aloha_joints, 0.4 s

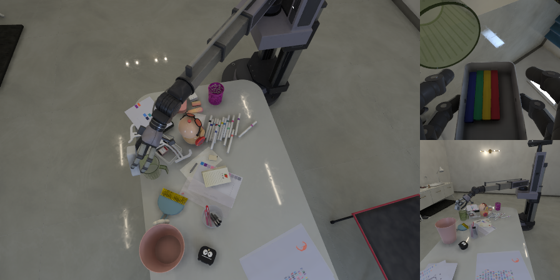R joints -45 195 195 -7 -37 -34, 814 744 164, 61 52 -60, -9 80 60, 82, tips 18 -49 147, 18 49 147, -18 40 148, -18 -40 148. Torso joints 432. Camera 658 1118 1009, -14 -43 -89, -97 22 4
[-0.788, 0.195, 0.195, -0.114, -0.645, -0.588, 0.65, 0.018, -0.049, 0.147, 0.018, 0.049, 0.147, -0.018, 0.040, 0.148, -0.018, -0.040, 0.148, 0.432]

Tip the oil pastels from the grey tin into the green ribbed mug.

[-0.788, 0.196, 0.196, -0.083, -0.653, -0.860, 0.65, 0.018, -0.049, 0.146, 0.018, 0.050, 0.147, -0.018, 0.031, 0.147, -0.018, -0.030, 0.147, 0.432]
